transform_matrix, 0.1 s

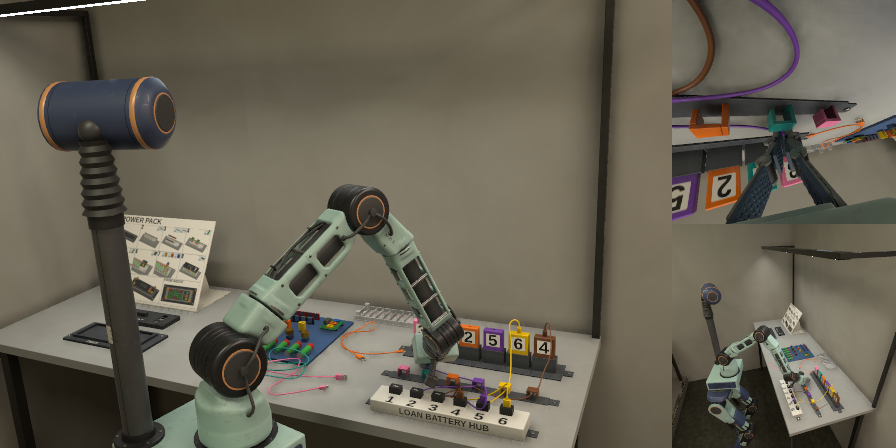R 641 -13 875, 58 53 -62, -67 74 0, 5. Base. Camera -644 -840 1644, 74 63 -26, 64 -77 -6
matrix: -0.456 -0.674 0.581 0.641 -0.419 0.739 0.528 -0.013 -0.785 -0.002 -0.619 0.875; gripper: 0.005
base: 0.000 0.000 0.000

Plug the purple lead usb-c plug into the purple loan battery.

matrix: -0.456 -0.674 0.581 0.641 -0.419 0.739 0.528 -0.012 -0.785 -0.002 -0.619 0.875; gripper: 0.000
